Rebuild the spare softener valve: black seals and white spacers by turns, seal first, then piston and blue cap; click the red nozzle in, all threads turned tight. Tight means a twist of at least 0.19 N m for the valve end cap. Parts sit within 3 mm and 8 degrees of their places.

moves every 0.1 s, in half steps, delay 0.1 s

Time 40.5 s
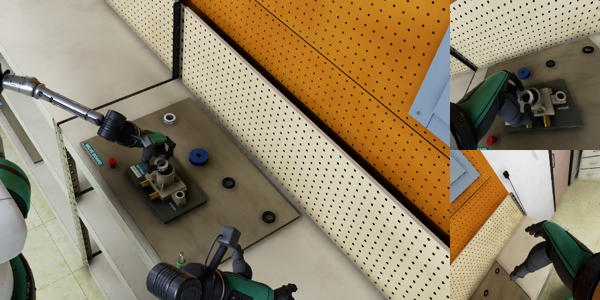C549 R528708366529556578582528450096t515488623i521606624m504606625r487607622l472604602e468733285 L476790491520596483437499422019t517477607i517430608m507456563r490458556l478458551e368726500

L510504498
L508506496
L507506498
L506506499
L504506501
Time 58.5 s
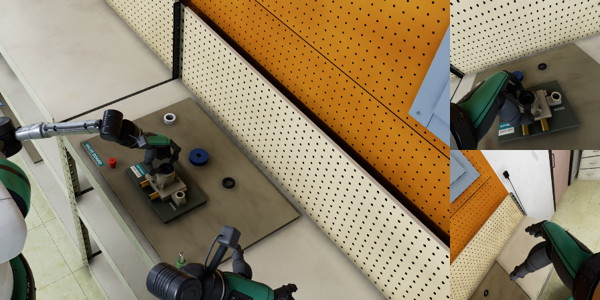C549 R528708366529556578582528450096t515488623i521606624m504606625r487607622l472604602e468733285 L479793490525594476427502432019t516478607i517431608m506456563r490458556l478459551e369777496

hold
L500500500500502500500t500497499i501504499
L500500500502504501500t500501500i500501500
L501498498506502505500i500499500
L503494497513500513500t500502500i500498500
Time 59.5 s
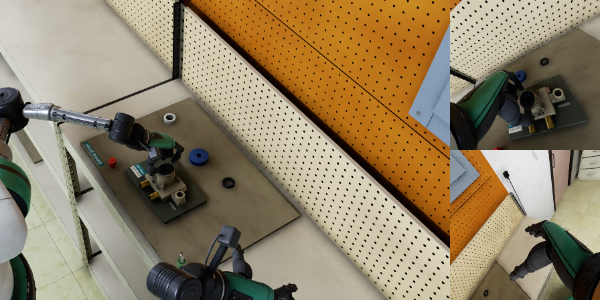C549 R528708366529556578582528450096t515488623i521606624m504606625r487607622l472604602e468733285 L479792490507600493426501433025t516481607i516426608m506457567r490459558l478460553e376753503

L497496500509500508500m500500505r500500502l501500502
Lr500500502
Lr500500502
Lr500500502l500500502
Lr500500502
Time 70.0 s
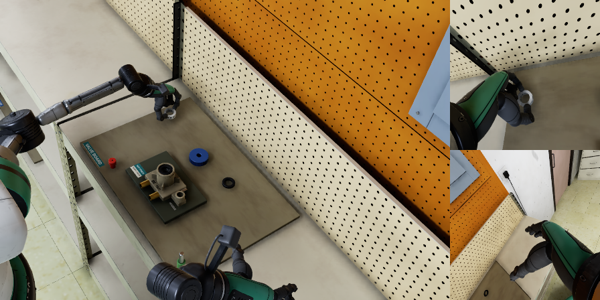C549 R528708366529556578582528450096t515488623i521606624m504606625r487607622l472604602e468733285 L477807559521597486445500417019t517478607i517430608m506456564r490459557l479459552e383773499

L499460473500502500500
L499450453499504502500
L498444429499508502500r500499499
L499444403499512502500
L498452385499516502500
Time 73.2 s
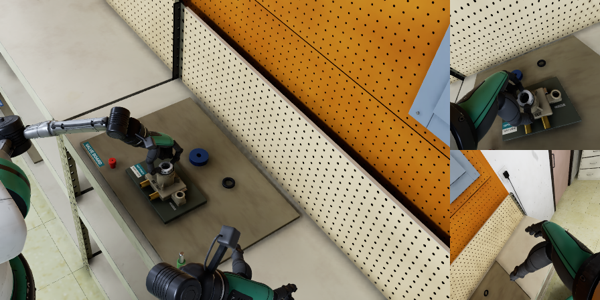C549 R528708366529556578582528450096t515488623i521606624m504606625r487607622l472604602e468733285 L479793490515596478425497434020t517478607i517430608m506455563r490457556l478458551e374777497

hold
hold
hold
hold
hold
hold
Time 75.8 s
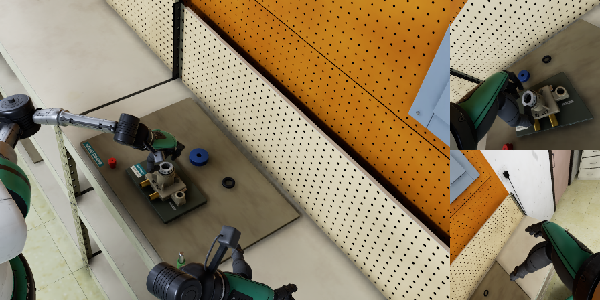C549 R528708366529556578582528450096t515488623i521606624m504606625r487607622l472604602e468733285 L478790491500600500426500433025t517481606i516426607m506456574r490459564l478461558e382763502

hold
L499502502t500496500i501505500r500500501
L499504502t500490500i501511500
Lt500489500i501511500
L499502502t501492500i501505500
L497502500502500501500i500501500
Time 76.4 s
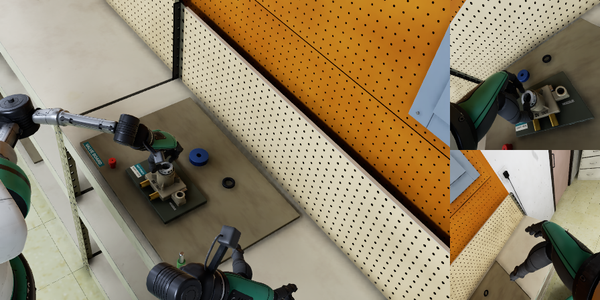C549 R528708366529556578582528450096t515488623i521606624m504606625r487607622l472604602e468733285 L478790491500600500426500433011t517472606i518436607m506456574r490459566l478461559e381763502

L497502500t500504500i500502500r500500499
Li500502500r500501500
L500502500t500499500
L500508500r500500501e496492502
L500512500e497496500
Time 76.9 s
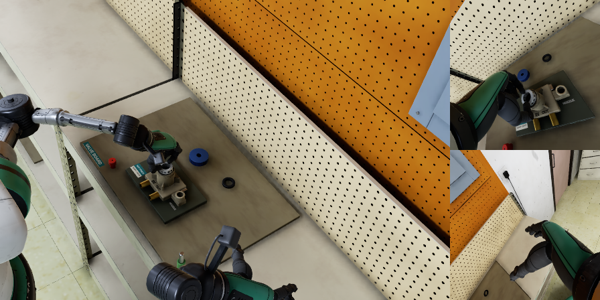C549 R528708366529556578582528450096t515488623i521606624m504606625r487607622l472604602e468733285 L478791491500600501426500433010t517472606i518438607m506456574r490460566l478461559e381762502

L499514502t500500499i500501500e494498501
L500518500t500499500i500504499m500500499r500500498l501500499e494498501
L500524500499500502500t501496499i501506498m500500497r500500497l501500497e496502499
L500530500
L500534500t501497500m500500497r500500497
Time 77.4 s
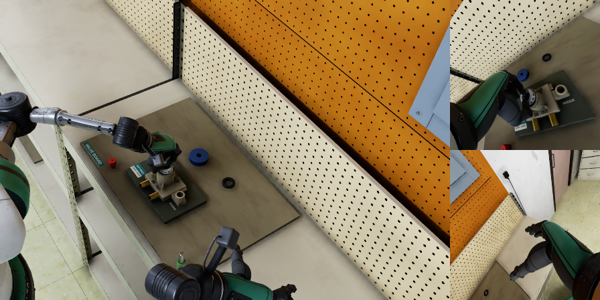C549 R528708366529556578582528450096t515488623i521606624m504606625r487607622l472604602e468733285 L478792491501600501426501433004t517467603i519441605m506456572r490460564l479460557e380761503

L502534501t500502504i499495503m500500502r500500502l500500502
L503536500t500504506r500500502l500500502
L501536498i498491506m500500502
L505504504500500500500t500506507i498490507m500500502r500500501l500500501
Lt500508508i498489508
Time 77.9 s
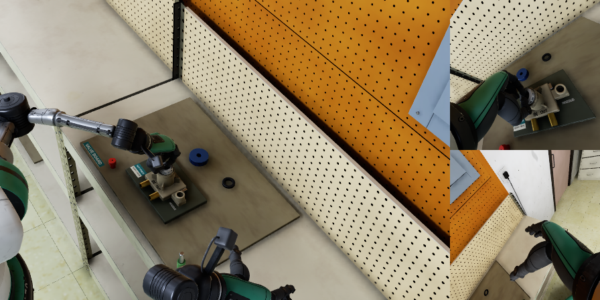C549 R527708365529556578582528450096t515488623i521606624m504606625r487607622l472604602e468733285 L478793491502600501426502433000t518463602i519443603m507456573r490460565l479461558e379761502

Lt499508507i498490506
R503500503 Lt500508506i498488505l500500501
Li497487505
Lt500509506
Li498487504
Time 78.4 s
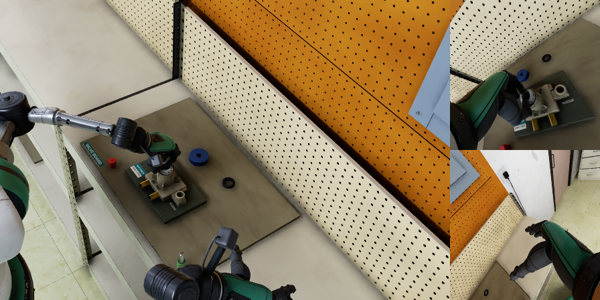C549 R527708366529556578582528450096t515488623i521606624m504606625r487607622l472604602e468733285 L478792491502600501426502433003t517467606i518441607m507456574r490460566l478461560e379761503

Li497486504
Lt500509505
Li497485504
hold
Lt501508504
Lt501507504i497485504
hold
L508512509t501509504i497481503
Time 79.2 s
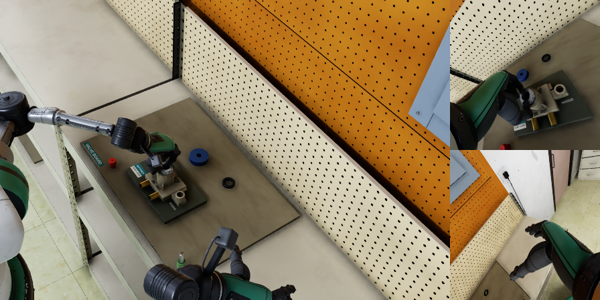C549 R527708366529556578582528450096t515488623i521606624m504606625r487607622l472604602e468733285 L478792491502600501426502433006t517470606i518440607m507456574r490460566l478461560e379761503

L508504506t500516504i496474502
L508494506500500503500t500521503i496468500
L509478505499500504500t499514501i497472498
L507466498496500505500t499500497i500497498
L502464494t499493497i502513500
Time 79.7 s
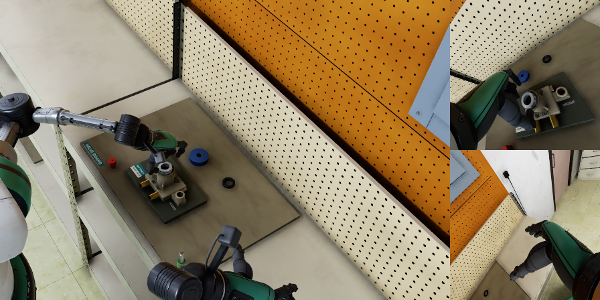C549 R529708367529556578582528449096t515488623i521606624m504606625r487607622l472604602e468733285 L479789491500600500426500433041t517488609i514408607m507456574r490460566l478461560e381762502

L498476493i502516501
L497488497i501511500
hold
L502500501
hold
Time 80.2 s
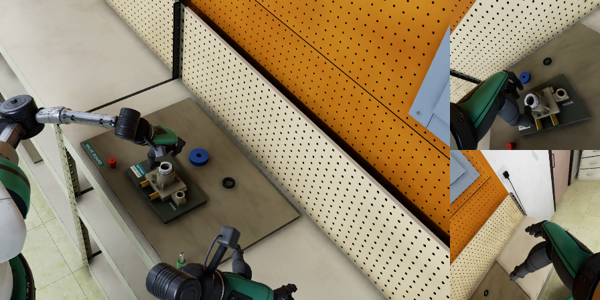C549 R528708366529556578582528450096t515488623i521606624m504606625r487607622l472604602e467733285 L479785490499600499426499433025t516481606i516425608m507456574r490460566l478461560e384763502

hold
Lt501501503i500497505m499500503
Lt503507511i501488514m499496520
Lt502517516i501477516m498480540
Lt497527513i506477511m500447546
Lt498523506i506483503m500446530
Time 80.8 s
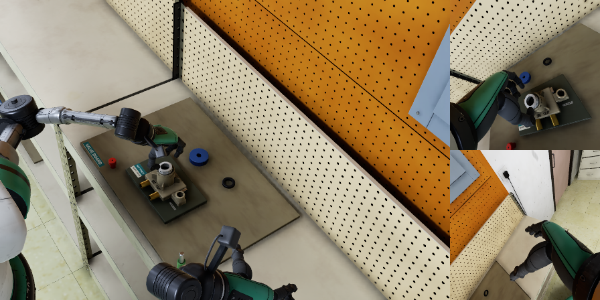C549 R528708366529556578582528450096t515488623i521606624m504606625r487607622l472604602e468733285 L479785490499600499426499433040t519488617i517412621m505453595r490460566l478461560e384763502

Lt498514501i506492500m502458511
Lt499506499i503496499m501480500
Li501498500
hold
hold
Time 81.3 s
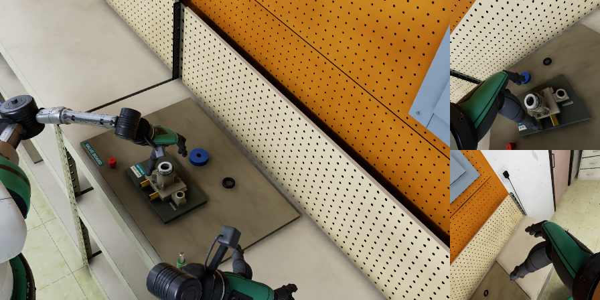C549 R528708366529556578582528450096t515488623i521606624m504606625r487607622l472604602e468733285 L479785490499600499426499433096t515512623i524394624m506395625r490460566l478461560e384763502

Lt500493501i500506501m500503500
Lt500490501i500508501m500506500
Lt500491501i500507501
Lt500493500i500506500m500506500
Lt500493500i500506500m500506500
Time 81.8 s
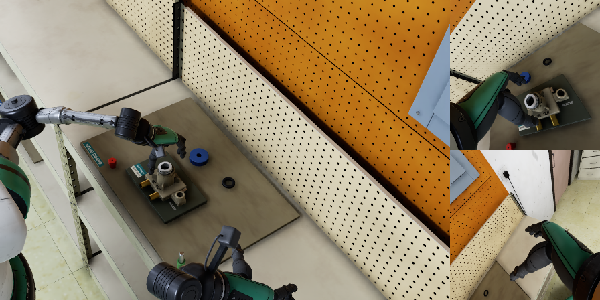C549 R528708366529556578582528450096t515488623i521606624m504606625r487607622l472604602e468733285 L479785490499600499426499433087t515503624i523402625m506399625r490460566l478461560e384763502

Lt500494500m500506500
Lt500493500i500505500m500506500
Lt500493500i500506500m500506500
Lt500494500m501505500
Lt500494500i500505500m501505500
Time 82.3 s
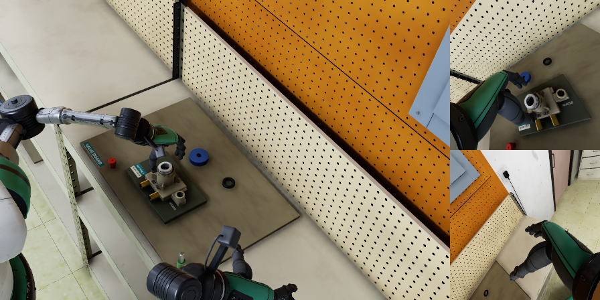C549 R528708366529556578582528450096t515488623i521606624m504606625r487607622l472604602e468733285 L479785490499600499426499433068t515493624i523411625m506409625r490460566l478461560e384763502

Lt500495500i500505500m500505500
Lt500495500i500505500m500505500
Lt500496500i500505500m500505500
Lt500496500i500505500m500505500
Lt500497500i500505500m500505500
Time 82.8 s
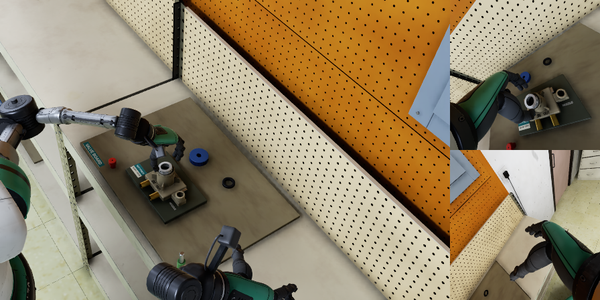C549 R528708366529556578582528450096t515488623i521606624m504606625r487607622l472604602e468733285 L479785490499600499426499433053t515486624i523418625m506416625r490460566l478461560e384763502

Lt500497500i500505500m500505500
Lt500497500i500505500m500505500
Lt500497500i500505500m500505500
Lt500497500i500505500m500505500
Lt500497500i500505500m500504500
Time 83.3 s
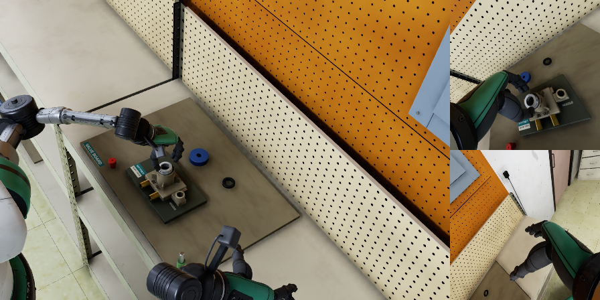C549 R528708366529556578582528450096t515488623i521606624m504606625r487607622l472604602e468733285 L479785490499600499426499433041t515481624i523426625m506424625r490460566l478461560e384763502

Lt500497500i501504500m500504500
Lt500497500i501505500m500504500
Lt500497500i500505500m500504500
Lt500496500i500505500m500504500
Lt500496500i500505500m500504500
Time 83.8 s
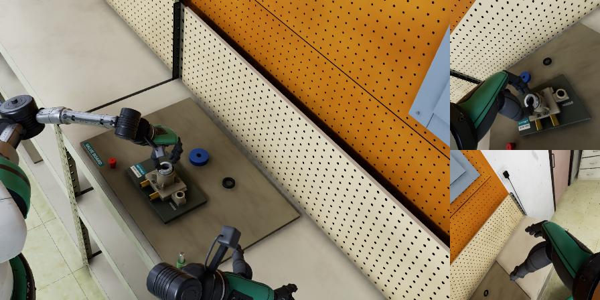C549 R528708366529556578582528450096t515488623i521606624m504606625r487607622l472604602e468733285 L479785490499600499426499433030t515477624i524433625m506430625r490460566l478461560e384763502

Lt500496500i500505500m500504500
Lt500496500i500505500m500504500
Lt500496500i500505500m500504500
Lt500496500i500505500m500504500
Lt500496500i500504500m500504500
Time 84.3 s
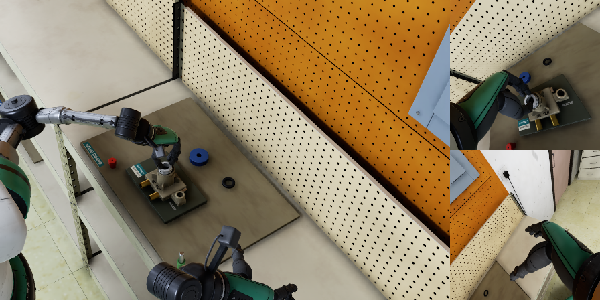C549 R528708366529556578582528450096t515488623i521606624m504606625r487607622l472604602e468733285 L479785490499600499426499433018t515471624i524441625m506436625r490460566l478461560e384763502

Lt499496500m500504500
Lt499496500m500504500
Lt500496500m500504500
Lt500496500m500504500
Lt500499500i500501500m500501500
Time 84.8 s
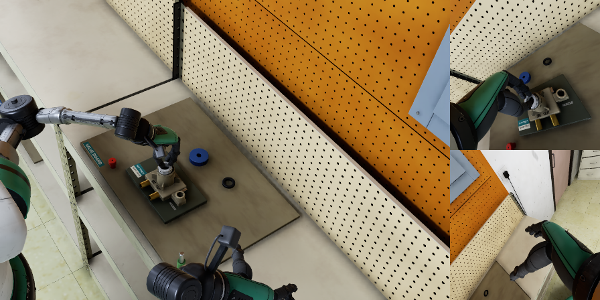C549 R528708366529556578582528450096t515488623i521606624m504606625r487607622l472604602e468733285 L479785490499600499426499433007t515465624i524444625m506442625r490460566l478461560e384763502

Lt501494498i499504499m500503499r500500499l501500499
Lt500499500i500501500m500501500r500500501l501500500
Lt500494498i499502499m500503499r500500499l500500499
Lt501490497i499504498m500505498r500500497l500500497
Lt500502500i500499500m500499500r499500500l500501500
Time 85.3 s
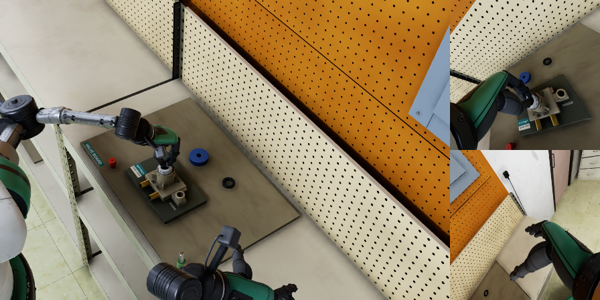C549 R528708366529556578582528450096t515488623i521606624m504606625r487607622l472604602e468733285 L479785490499600499426499433000t515460623i523447625m506445624r490460565l479461559e384763502

Lt500499500i500501500m500501500r500499500l501500500
Lt499505502i501497501m500497502r500500502l500500502
hold
Lm500498501r500500501
L498504499
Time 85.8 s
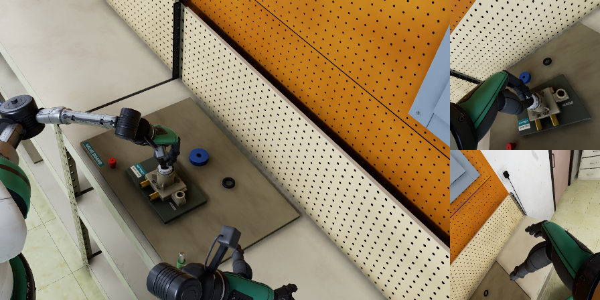C549 R528708366529556578582528450096t515488623i521606624m504606625r487607622l472604602e468733285 L479785490499600499426499433002t515462624i524445625m506444625r490460566l479461559e384763502

L497510497503500500500
L497514497
L497514497
L498516499
L498522499
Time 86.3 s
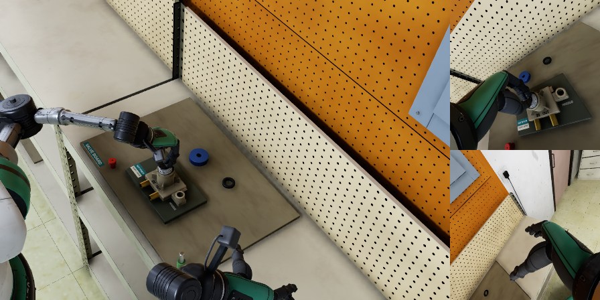C549 R528708366529556578582528450096t515488623i521606624m504606625r487607622l472604602e468733285 L479787490500600501426501433003t515462624i524445625m506444625r490460566l478461560e383763502

L498526499
L498532499t501500500i500498501
L499536502
L499540502
L497540503
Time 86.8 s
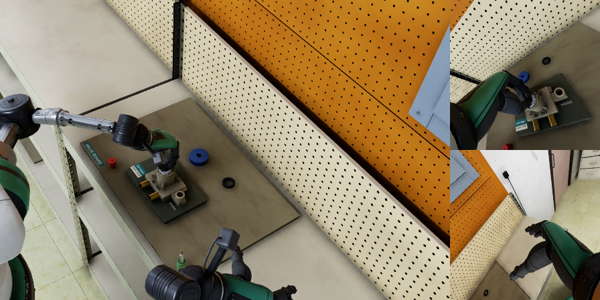C549 R528708365529556578582528450096t515488623i521606624m504606625r487607622l472604602e467733285 L479789490502600501426502433001t515462624i524445625m506446624r490460566l478461560e382762502

L499540504
Lt500502501i500497501
Lm500497501
Lt500503502m500497502
Lm500496502
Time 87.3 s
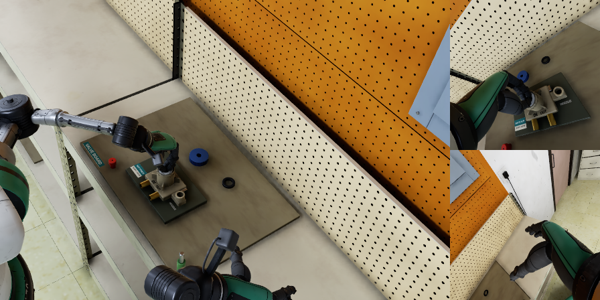C549 R528708365529556578582528450096t515488623i521606624m504606625r487607622l472604602e467733285 L478789489502600501426502433000t515460623i523445625m506446624r490460566l478461560e382762502

Li501496501
L501536506t500504501
L501540506t500505501m500495502
L501542506i501496502m500495503
L499544504t500505501m500494503
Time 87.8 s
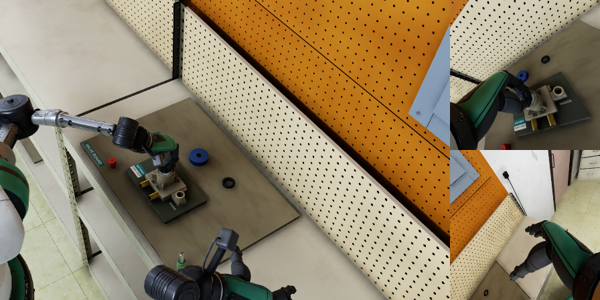C549 R528708365529556578582528450096t515488623i521606624m504606625r487607622l472604602e468733285 L478791489501600501426502433000t515460624i523445625m506446624r490460566l478461560e382763502

L499542504i501495502
L499540504t500506502m501493504
Li502494502
Lm501492504
Lt500507502i502494502
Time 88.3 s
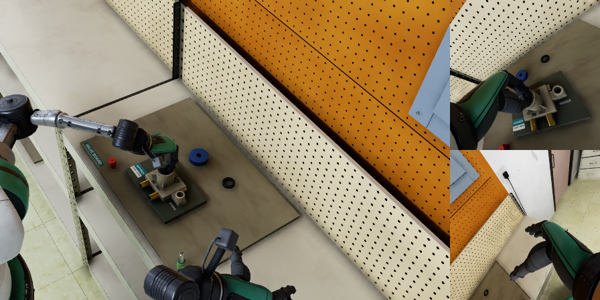C549 R527708365529556578582528450096t515488623i521606624m504606625r487607622l472604602e468733285 L478792489502600502426502433000t515460624i523445625m506446625r490460566l478461560e381763502

Lt499508502m500492504
L501536506i501493502
L501528506t499509502m500491504
L501518506
L501502506t499510502m500491504
L499486504i502493502m500491504
L499480502i502494501
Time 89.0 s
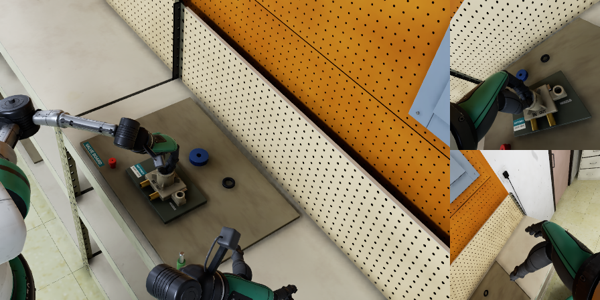C549 R528708366529556578582528450096t515488623i521606624m504606625r487607622l472604602e468733285 L479791490500600501426501433005t515463625i524443626m506443626r490460566l478461560e382763502

L498482499m500496501
L498490499t500501500i499503499m500502498
Lt501495499i499505499m500506497
Lt501493498m500506497
Li499503499
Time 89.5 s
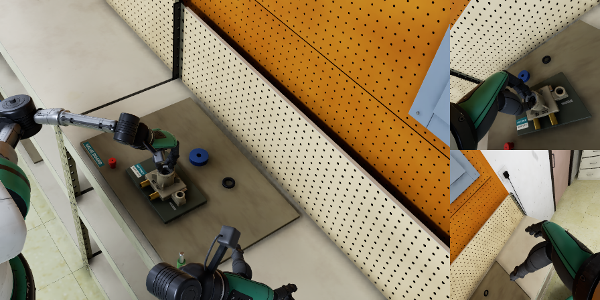C549 R528708366529556578582528450096t515488623i521606624m504606625r487607622l472604602e468733285 L478788490500600501426500433010t515467626i524442626m506441626r490460566l478461560e383763502

Lm500502499
Lt500503501i500495501m500503498
Lt499518503i500478504m499512487
Lt500532502i497464502m499516468
Lt500543498i493461498m500511457
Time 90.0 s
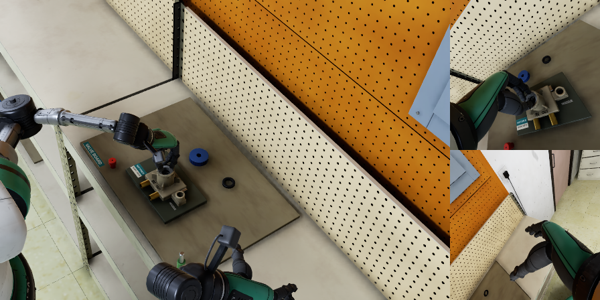C549 R528708366529556578582528450096t515488623i521606624m504606625r487607622l472604602e468733285 L478788490500600501426500433016t515472626i524431629m506452617r490460566l478461560e383763502

Lt501533496i494471495m501503466
Lt500520496i494484495m501498483
Lt500508498
Lm500498497
Lm500498497
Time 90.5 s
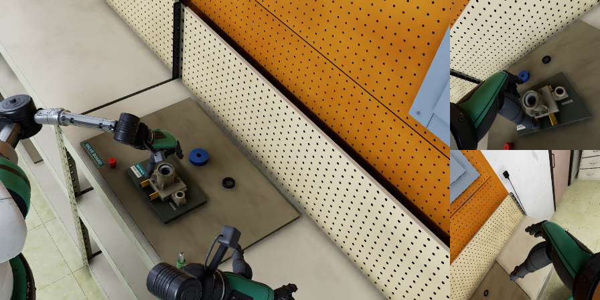C549 R528708366529556578582528450096t515488623i521606624m504606625r487607622l472604602e468733285 L478788490500600501426500433068t515512623i516398625m506458577r490460566l478461560e383763502

hold
Lt500499500i500501500
L512488502497500497500t500494501i500506500
L527474504491500492500t500489501i500510500
L555476509481500482500t500486500
L582492513470500473500t500487496i500509492
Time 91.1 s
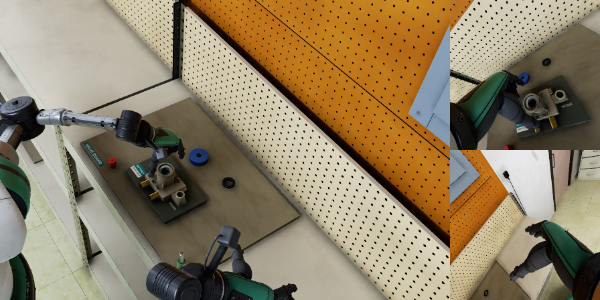C549 R528708366529556578582528450096t515488623i521606624m504606625r487607622l472604602e468733285 L481786490502600498426500433060t515506624i515406626m506456574r490460566l478461560e385765502

L600514517466500469500t500488489i500511484
L607530518466500469500t501488483i501511483
L604546515476500475500t501491492i500502498
L599556511489500486500t499500498i499499499
L586568508500500497500t499500500i500501499
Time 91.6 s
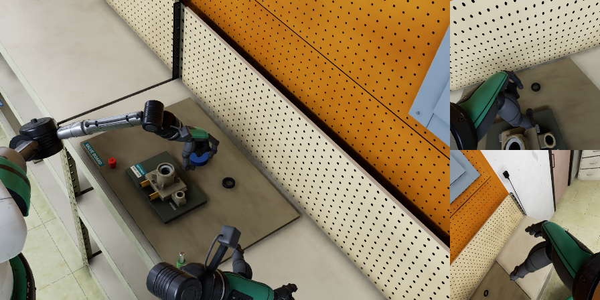C549 R528708366529556578582528449096t515488623i521606624m504606625r487607622l472604602e468733285 L506790494524593472426499433032t516486610i516421610m506456574r490460566l478461560e397778496

L570574506507500504500t499496498i501507495m500500499r500500499l500500499
L550572502509500505500t500490496i501510496m500500497r500500497l501500497
L530562501507500504500t500501499i500498499m500501500r500500499l501500500
L514546501506498502500t501502497i500497499m500500501r500500501
L507528501l500500502
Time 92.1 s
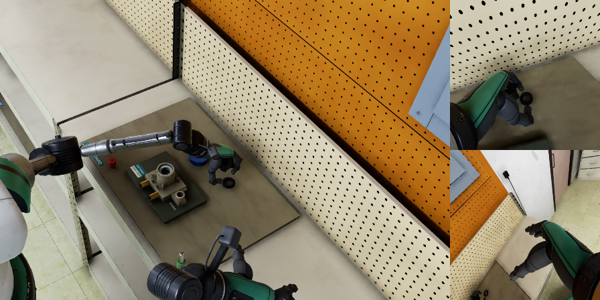C549 R528708366529556578582528450096t515488623i521606624m504606625r487607622l472604602e468733285 L522807495522594474425500434023t515480609i516427608m506456572r490460564l479461558e410784488

L503512500i500499499
L500504500
hold
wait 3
L500500500
L500502503
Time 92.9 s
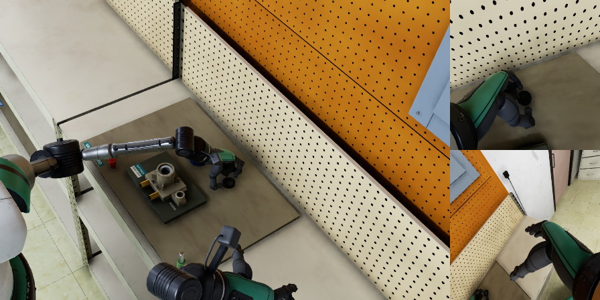C549 R528708366529556578582528450096t515488623i521606624m504606625r487607622l472604602e468733285 L523811495522594476426500433030t516484607i516422607m506456574r490460566l479461560e411785487

L502504507
L504504508500502500500
L505502509
L504504508
L502508504
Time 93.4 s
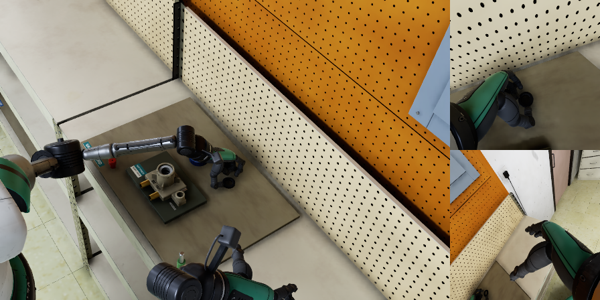C549 R528708366529556578582528450096t515488623i521606624m504606625r487607622l472604602e468733285 L524812497522594476425500434030t516484607i516422607m506456574r490460566l479461560e411785487

L500510500
L500512500
L500512500
L500512500
L500510500
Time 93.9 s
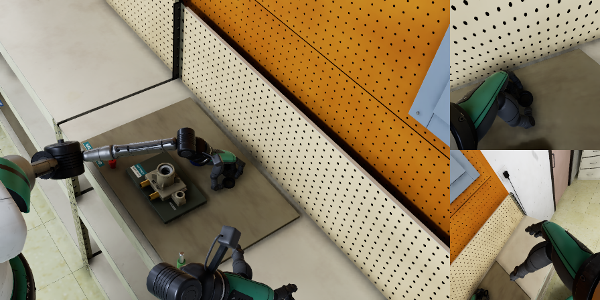C549 R528708366529556578582528450096t515488623i521606624m504606625r487607622l472604602e468733285 L524815498522594476425500434030t516484607i516422607m506456574r490460566l479461560e411785487

L500500500
Lt499500500
L500500500
hold
hold
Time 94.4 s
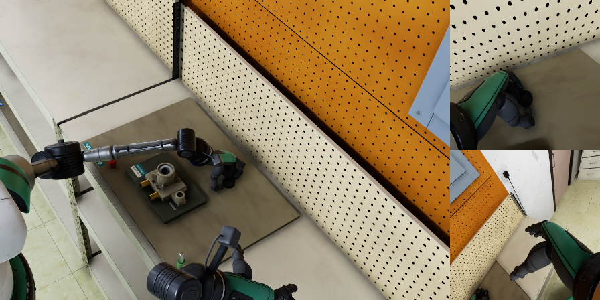C549 R528708366529556578582528450096t515488623i521606624m504606625r487607622l472604602e468733285 L524815498522594476425500434029t516484607i516422607m506456574r490460566l479461560e411785486

hold
L499498502
L499494502
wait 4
L500500500499500502500
hold
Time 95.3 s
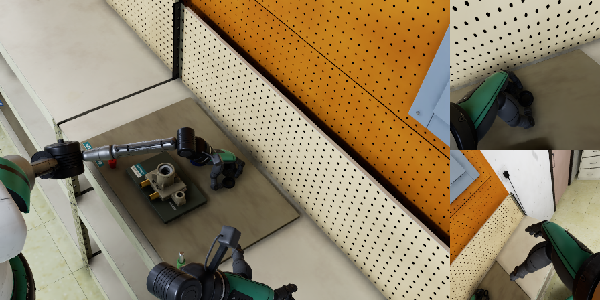C549 R528708366529556578582528450096t515488623i521606624m504606625r487607622l472604602e468733285 L524815498522594476425500434029t516484607i516422607m506456574r490460566l479461560e411785487

hold
hold
Lt501495499i501505500
hold
hold
Lt500497500i500505500
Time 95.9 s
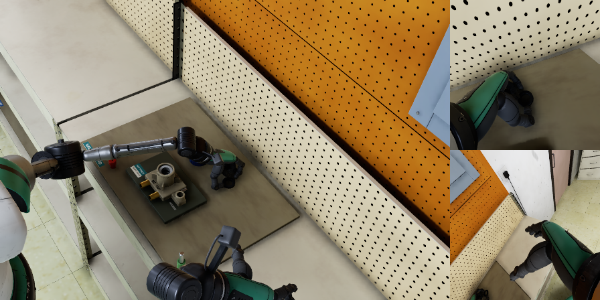C549 R528708366529556578582528450096t515488623i521606624m504606625r487607622l472604602e468733285 L524815498521595475425499434024t516481606i517426607m506456574r490460566l479461560e412785487

Li500505500
Li500505500
Lt500502500i500501500
Lt500500499i500502499m500500499r500500499l500500499
Lt500497499i500504498m500500497r500500497l500500497
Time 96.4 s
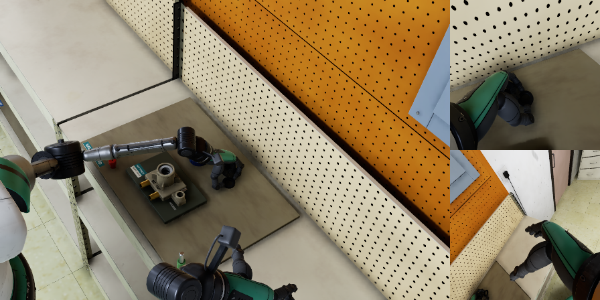C549 R528708366529556578582528450096t515488623i521606624m504606625r487607622l472604602e468733285 L524815498521594475425499434020t516479606i517431608m506456574r490460566l479461560e412785487

Lt500497500i500503499
L498494499t501495500i501505499m500500497r500500497
L500486500i501506498m500500497r500500497l501499498
L500476500t500497499i501505499m500500497l501499498
L500468500i500504499m500500497r500500497l501499498
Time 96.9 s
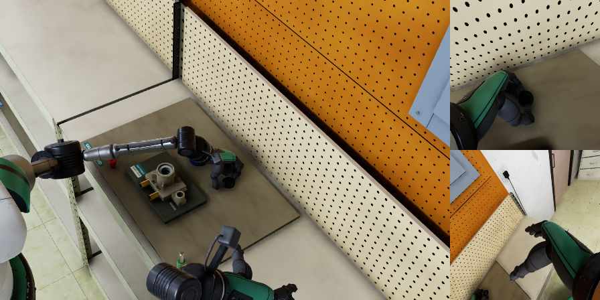C549 R528708366529556578582528450096t515488623i521606624m504606625r487607622l472604602e468733285 L524814498521595475425499434020t517479607i517431608m506456570r490460562l479460556e412785487

L500472500m500500497r500499498l500499498
Lt499498498
L500496500m500500499
hold
hold
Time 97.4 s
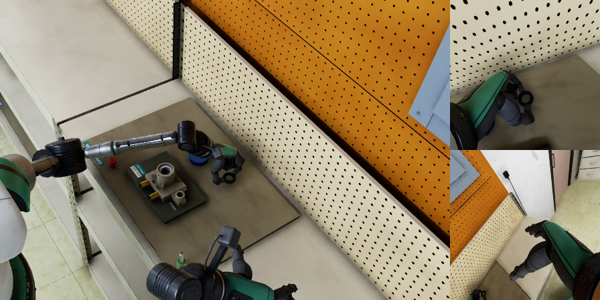C549 R528708366529556578582528450096t515488623i521606624m504606625r487607622l472604602e468733285 L524809498521595475425499434020t517478607i517431608m506456566r490459559l479459554e413783487

L496484499
L488468498
L471450497
L451440496
L424436495i501505498
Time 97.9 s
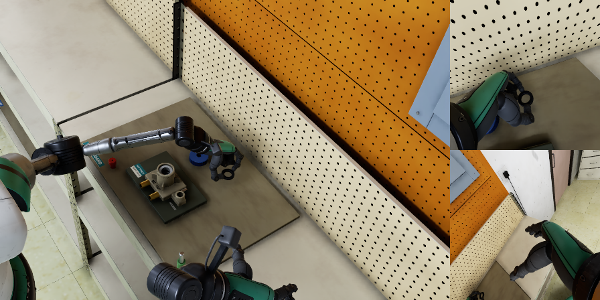C549 R528708366529556578582528450096t515488623i521606624m504606625r487607622l472604602e468733285 L521803497522594475425500434020t517478607i517431608m506456566r490459559l479459554e411782489

L404442494497502500500t500497499r499499499
L390454493t500496499i501506498m500499499l500500499
L383466492496500502500t500496498i501507497m500499498r500499498l500500498
L389480487497502503500t500495498r500499498e394474519
L402492487497502503500i501508497m500500498r500499498e415516493
